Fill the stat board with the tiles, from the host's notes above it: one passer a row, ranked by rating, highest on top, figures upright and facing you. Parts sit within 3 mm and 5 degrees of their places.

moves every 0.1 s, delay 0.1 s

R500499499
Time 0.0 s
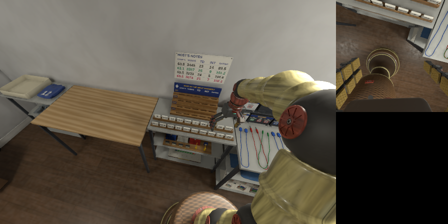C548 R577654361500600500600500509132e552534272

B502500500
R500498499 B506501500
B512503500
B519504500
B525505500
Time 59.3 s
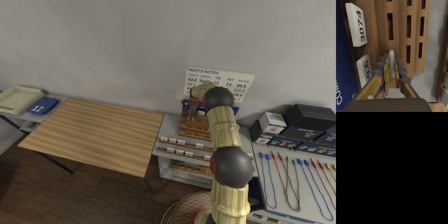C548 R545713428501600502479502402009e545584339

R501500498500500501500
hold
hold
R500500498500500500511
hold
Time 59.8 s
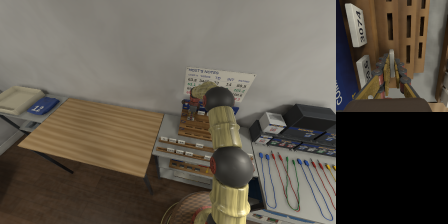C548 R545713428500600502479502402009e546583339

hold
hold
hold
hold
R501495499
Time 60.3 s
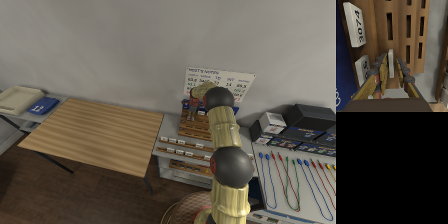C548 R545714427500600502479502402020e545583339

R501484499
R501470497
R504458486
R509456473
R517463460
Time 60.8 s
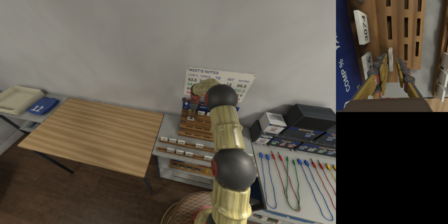C548 R546704425500600503479503402020e546576334

R522474453499500500500
R526486449498500500500
R528493449
R529500449
R529503449
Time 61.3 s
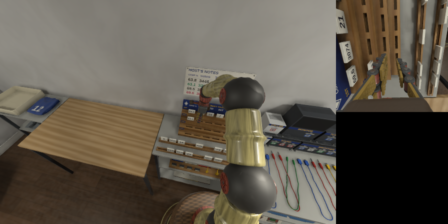C548 R557692403500600502479502402020e551559317

R529507449498500500500
R528510449
R528513450
R528516451
R527520453
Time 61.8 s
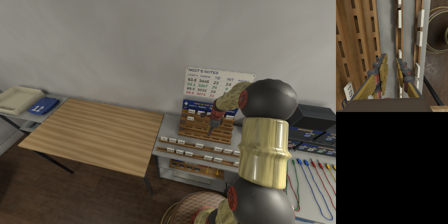C548 R572697378500600501479501402020e557552304

R526524455
R525529457
R523533460499500500500
R520540466
R516545473499500499500
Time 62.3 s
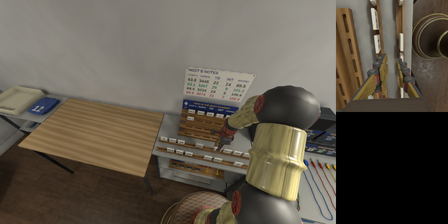C548 R587713354499600501479500402020e568556302

R509545483
R503539492
R500529498
R499519498
R499509499
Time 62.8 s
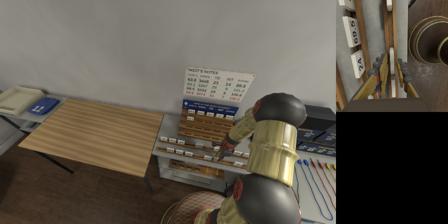C548 R590732348500600499479499402020e573567310

hold
hold
hold
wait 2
R498498499
hold
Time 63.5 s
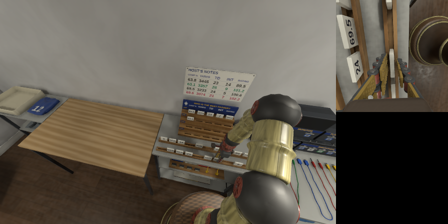C548 R590735348500600500479500402020e574569312

hold
hold
R500499499500500500480
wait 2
R499498499
hold
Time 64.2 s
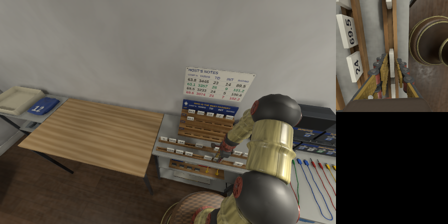C548 R590735348500600500479500402011e574569312

hold
hold
hold
hold
hold
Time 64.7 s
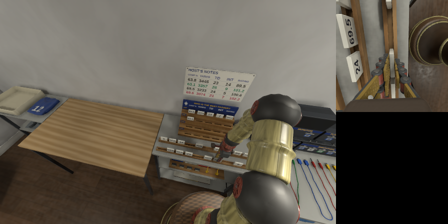C548 R590735348500600500479500402009e574569312

R499491499
R499477499
R498462502
R497451507
R494449517
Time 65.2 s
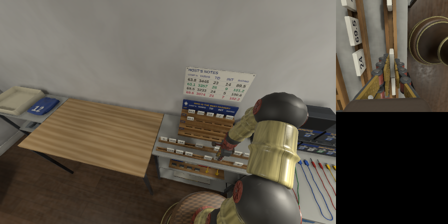C548 R590727348500600500479500402009e571563307

R490454530
R486463540
R484472547
R483480550501500500500
R482485551
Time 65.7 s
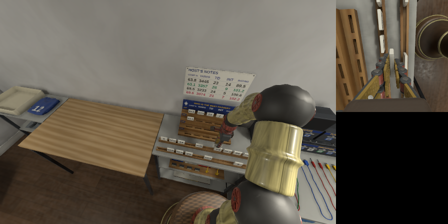C548 R585707365501600499479499402009e564554304

R482490551
R482493552
R482497553502500501500
R482499553
R482501553502500500500
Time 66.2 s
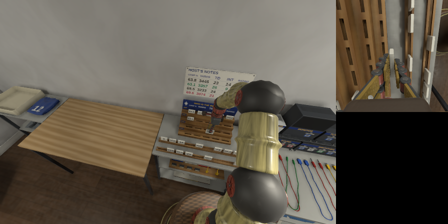C548 R575702392500600500479500402009e559561316

R481503553
R483505548
R486506542502500500500
R489505532
R492504522
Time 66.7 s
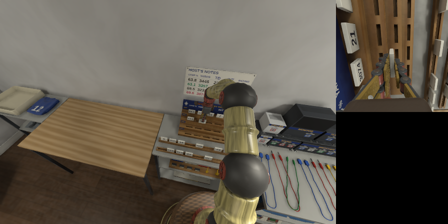C548 R566705417501600501479501402009e556574330

R496503511
R499501504
hold
R500498499
hold
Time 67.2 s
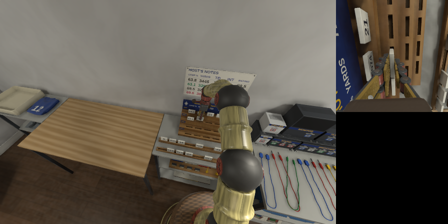C548 R564707424500600502479502402009e555578334

R500501499
R500507498
R500511498
R500511498
R500508499
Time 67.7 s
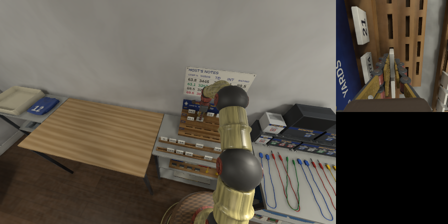C548 R564710424500600502479502402009e555580336

R500507499
R500505499
hold
hold
hold
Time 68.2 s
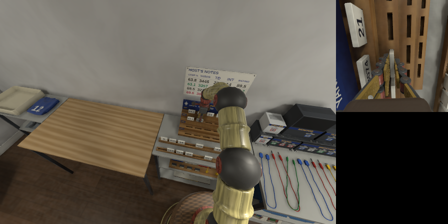C548 R564714424500600502479502402009e555582337

hold
R500499498
hold
hold
R500499498500500500511
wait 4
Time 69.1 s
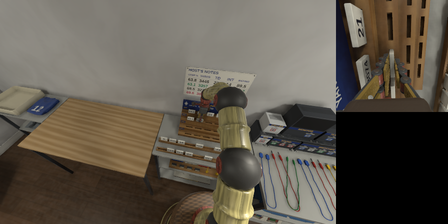C548 R564714423500600502479502402011e555582336

hold
hold
hold
R500491499
R500478499
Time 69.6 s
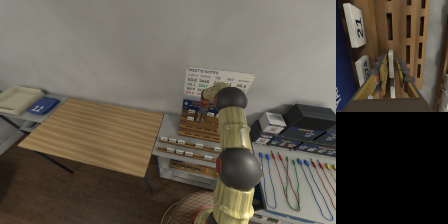C548 R564714423500600502479502402020e555582336

R505466494
R514461484
R525467474
R534478466
R537490462
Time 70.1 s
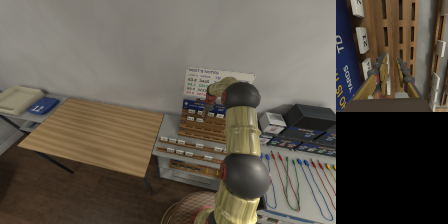C548 R571699416501600503479503402020e557571329

R538497461498500500500
R538500462
R538503461
R538505461
R537506460499500500500
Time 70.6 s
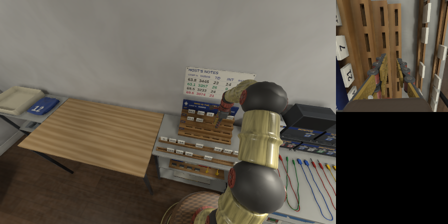C548 R591699397500600502479502402020e566563318

R537509460
R537511461
R536513462499500499500
R535515463
R534518464
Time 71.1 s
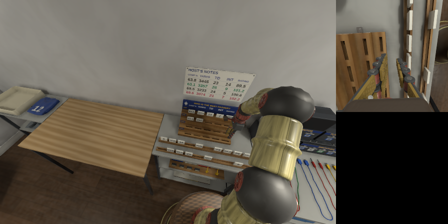C548 R611705378500600501479501402020e576562311

R533521464499500500500
R531526466
R529532470499500499500
R521536477
R511536488
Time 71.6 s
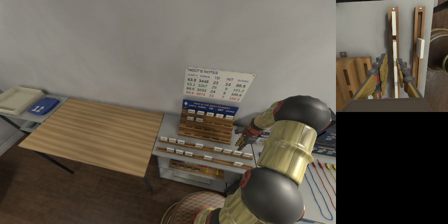C548 R627719362499600500479500402020e588567308

R503531496
R499523498
R498513499
hold
hold
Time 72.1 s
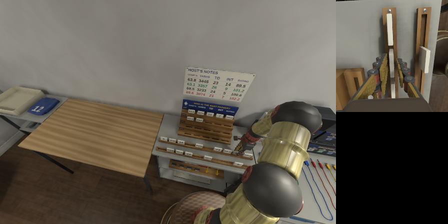C548 R629732360500600499479499402020e593576312

R500498499
hold
R499498499500500500480
R499498499
hold
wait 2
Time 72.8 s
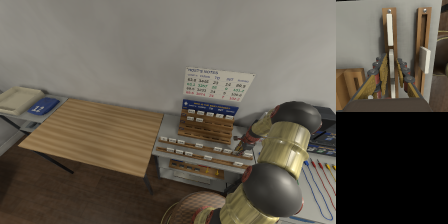C548 R629732360500600499479499402020e593576312

hold
hold
hold
hold
hold
